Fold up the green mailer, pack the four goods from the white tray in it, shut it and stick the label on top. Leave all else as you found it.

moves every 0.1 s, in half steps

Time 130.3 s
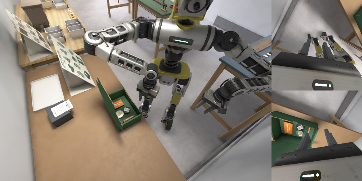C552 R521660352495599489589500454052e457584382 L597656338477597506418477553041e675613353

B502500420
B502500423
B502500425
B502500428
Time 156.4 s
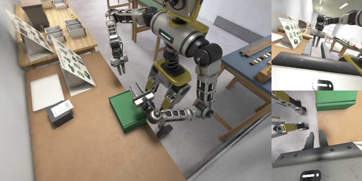C552 R484666414518595476421500439020e464604498 L503640370450484585587492549030e601655337

hold
hold
B501500498
B509500489
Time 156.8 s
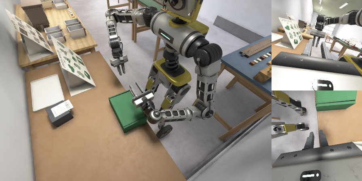C552 R484666414518595476420500440020e464604498 L503640370451484586587492548030e601655337

B523499472
R496502500 B536499456
B541498449
L498500500 B537498453
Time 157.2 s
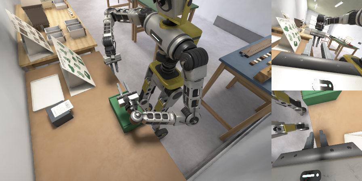C552 R470666418515595474413500450020e462604504 L483640372462484591593492537030e579655328

R502500502 B526499467
B511500486
hold
hold
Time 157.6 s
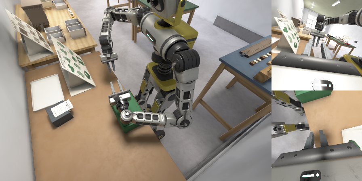C552 R466666420514595473411500454020e461604507 L476640373466484593594492533030e567655324

hold
hold
R500500498
hold
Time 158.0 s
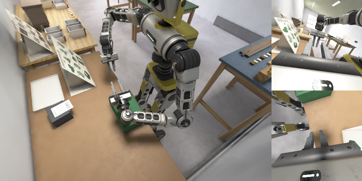C552 R466666420514595473411500454020e461604507 L477640373466484593594492533030e568655324

hold
hold
hold
L500496502502502500500
L498488506508502500500e494500498
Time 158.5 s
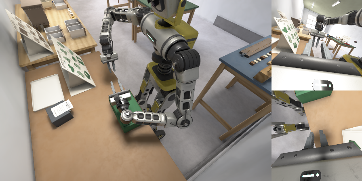C552 R466666420514595473411500454020e461604506 L477639373467483593594492532030e567655324

L496480510512504500500e490500496
L494474510516506502500e484498494
L492466512520506500500e480498494
L490460514524508500500e478498492
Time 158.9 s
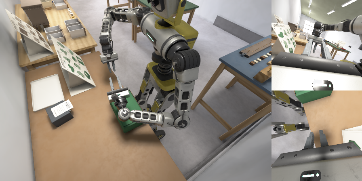C552 R466666420514595473411500454020e461604506 L475633376471471591596488527030e564655323

L490456514528510498500e474498492
L486454512530510496500e470496490
L484452510532510494500e466494490
L480452508536512490500e464492488
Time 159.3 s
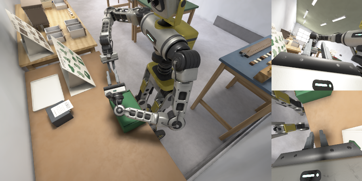C552 R466666420514595473411500454020e461604506 L473624378476454585597481517030e557654321

L474456504536512486500e460490486
L468460502536512482500e460488486
L460466500536510478500e458486486
L454474500534508474500e456482486
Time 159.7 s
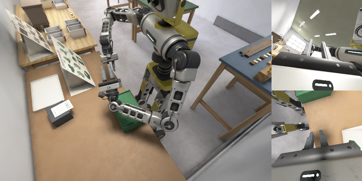C552 R466666420514595473411500454020e461604506 L465615379474434571593463499030e548651318

L446484498532508470500e456480484
L440494496530508466500e456478484
L434506498526506462500e456476484
L430518498522504458500e458472484
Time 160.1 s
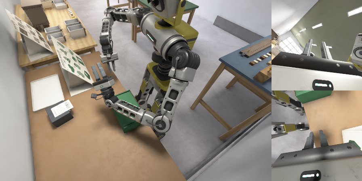C552 R466666420514595473411500454020e461605506 L453614379462429559582444486030e539647315

L428532496520502456500e460470484
L428544494516500454500e460468484
L428554492512498452500e462468484
L430562486508496452500e466466484
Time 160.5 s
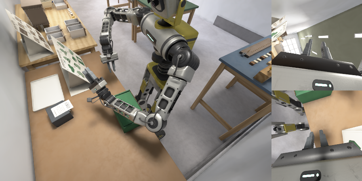C552 R466666420514595473411500454020e461605506 L438623378440439552559422478030e530640312

L434570482504494454500e468464486
L440574476502492454500e470464486
L446576472500492454500e472464486
L452578464498490456500e476464486
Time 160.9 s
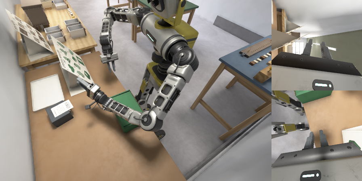C552 R466666420514595473411500454020e461605506 L423641373418466547527406479030e523632309

L460574458496488460500e478464488
L466570454496486464500e480466490
L472564452496486466500e482468490
L478558450496488470500e484470492
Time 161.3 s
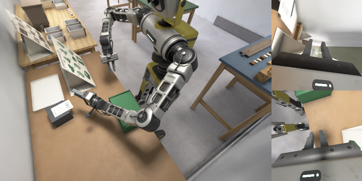C552 R466666420514595473411500454020e461604506 L416655363408490539503401484030e518625307

L482552450496488474500e488472492
L486544452496488476500e490476494
L490536458496490480500e492480494
L492528462496490484500e492482496
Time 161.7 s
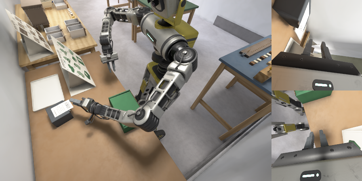C552 R466666420514595473411500454020e461604506 L413664353405506532489402486030e516619305

L494522470498492488500e494486496
L496514480498494492500e496490498
L498508488e496494500
L500502494500498498500e502496498
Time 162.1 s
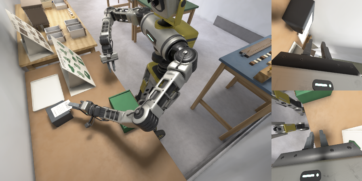C552 R466666420514595473411500454020e461604506 L412667349405511528484402487030e515617305

hold
hold
hold
hold
L494530504
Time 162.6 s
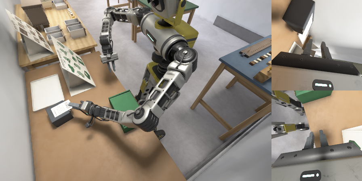C552 R466666420514595473411500454020e461604506 L412667349405512528484402487030e515617305

L490560510
L486570516
L480560518
L466540530
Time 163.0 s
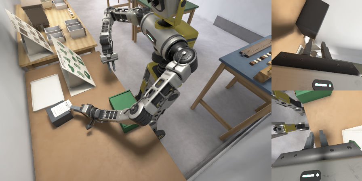C552 R466666420514595473411500454020e461604506 L409680352405512528484402487030e511626314

L454516540
L456504540e466504552
L468500530
L482498516
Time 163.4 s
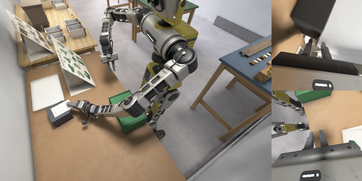C552 R466666420514595473411500454020e461605506 L400682360405511528484402487030e504628325

hold
hold
L500502500500502500470
hold
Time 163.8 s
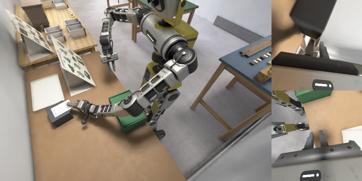C552 R466666420514595473411500454020e461605506 L400682360405511529484402487005e504628326

L500500500
hold
L500508500500498496500
hold
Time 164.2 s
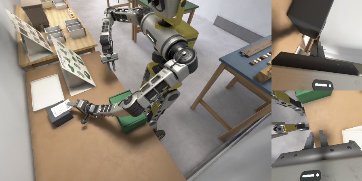C552 R466666420514595473411500454020e461605506 L400681360405511528485402487000e504628326

hold
hold
L504498502
L510482506
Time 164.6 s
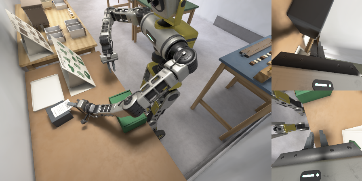C552 R466666420514595473411500454020e461605506 L401681361405512528484402487000e504628325

L526450516504500496500
L538422522506500494500e526456430
L566428522506502492500e534452426
L598454516504506494500
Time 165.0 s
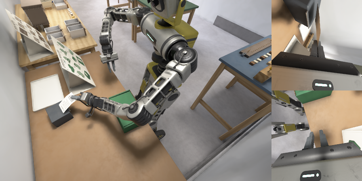C552 R466666420514595473411500454020e461604506 L412667365406515529479404484000e509620312

L620478506502510496500
L628490502502510496500
L630494502502508498500
L630496502504508498500
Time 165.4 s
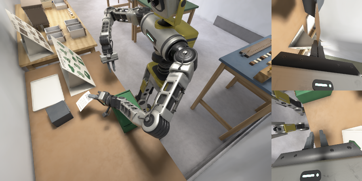C552 R466666420514595473411500454020e461604506 L439665365408518535475404484000e524616298

L630498500504510498500
L630498500502510498500e580484464
L630496500502510496500
L630496502504508496500
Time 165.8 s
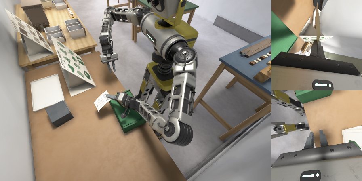C552 R466666420514595473411500454020e461604506 L467664364411520542472405484000e542613290

L630498502504508498500
L630498502504510498500e608482488
L622498502502510496500e608478496
L608498500502508496500
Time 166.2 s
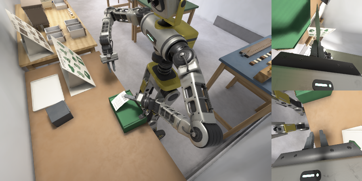C552 R466666420514595473411500454020e461605506 L494663364414521547468406484000e564609286

L574498500
L534500502
hold
hold
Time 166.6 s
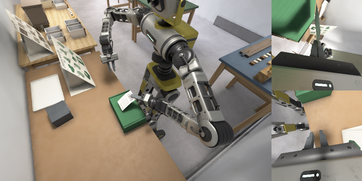C552 R466666420514595473411500454020e461605506 L501662364415521548468407484000e571606287

hold
hold
R512502454500500500496 L500522500
R524502406500500500492 L500542500
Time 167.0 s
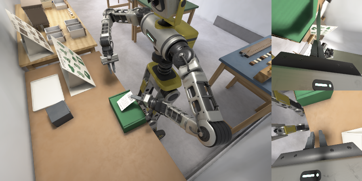C552 R468666414514595473411500454011e459606503 L501666365415521548468407484000e570607287

R528502384 L500542498
R528502386500500500497 L500530498
R530502390 L500516500
R528502390e482512380
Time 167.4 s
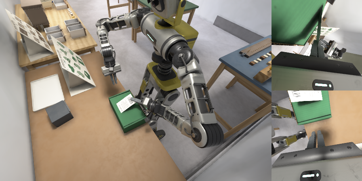C552 R473667389514595474411500454007e450613477 L501671364415521549468407484000e567611287

R528502388500502500500
R528504390500502502493
R530512392
R528526400
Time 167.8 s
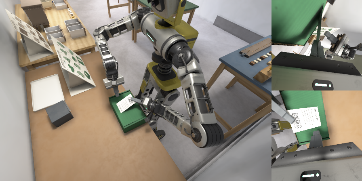C552 R479669365514596474411500454000e450615451 L501671364415521548468407484000e567611287

R528546422
R522560446498500500500
R514554472
R504538492
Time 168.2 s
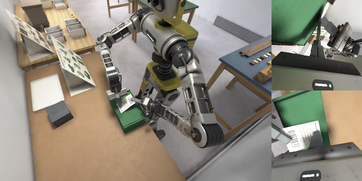C552 R483679355514595474411500454000e455620439 L501671364415521548468407484000e567611287

R498524502
R496518502 L500500502500502500516
L502498502
hold
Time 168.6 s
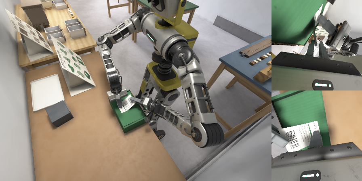C552 R484681355514595473411500454000e456621439 L501671364415521549467407484016e567611287

hold
L502500498
L516496490
L532492482e538478500
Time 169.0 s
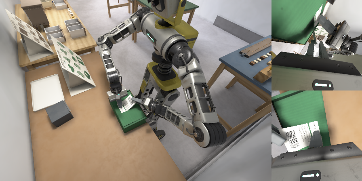C552 R484681355514595473411500454000e456621439 L503670363415521549467407484016e568610287

L546488474
R498508502500500500510 L552484466502500500522
R500492504 L544472450
R508476508502500500527 L534460436500500502526
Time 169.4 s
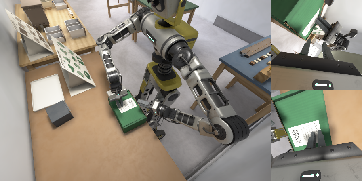C552 R484681355514595473411500454010e456621439 L512667356415521549467407483038e580600287

R534466520 L530454430
R558474532 L530454428500500500520
R556494532 L528454428
R542514524 L526458434
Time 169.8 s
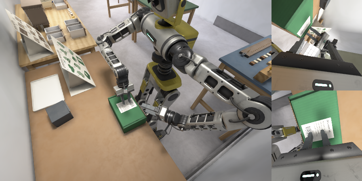C552 R494676361513595473411500454028e455621440 L519656338415521549467407484080e595583293

R524528512 L516474460
R508532504 L506492486
R500528500
R500522500
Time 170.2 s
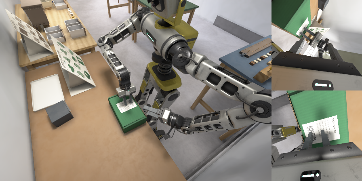C552 R496681362513595473411500454028e456624441 L521653335415521549468407484080e598578296

R502514500
R500516500
hold
hold
R496472510502500498509
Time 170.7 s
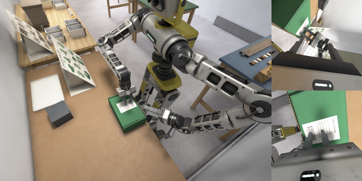C552 R496681362513595473411499454028e456624441 L521654335415521549468407484080e597578296

R488432524502500498520
R472426552
R458450582500500498510
R450464596
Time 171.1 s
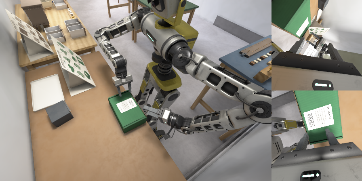C552 R489668375514595473411500455058e451617452 L520653335415521549468407484080e598578296

R448468598500500500511
R450470596
R450470598500500500511
R448470598
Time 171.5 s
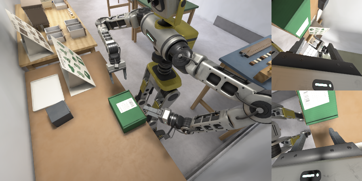C552 R479661397513595473411500455080e449611477 L520654335415521549468407484080e598578296

R452472592
R470482558
hold
hold
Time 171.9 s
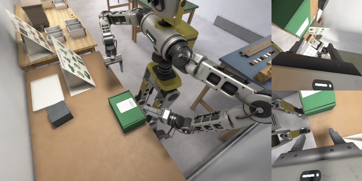C552 R474658407514595473411500455080e453606493 L521653335415521549468407484080e598578296

hold
hold
hold
hold
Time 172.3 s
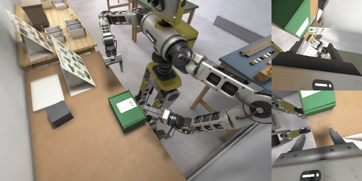C552 R474658407514595473411500455080e453606492 L520654335415521549468407484080e598578296

hold
hold
hold
hold
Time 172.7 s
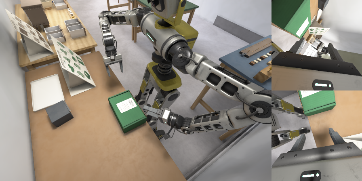C552 R474658407514595473411500455080e453606492 L520654335415521549468407484080e598578296

done
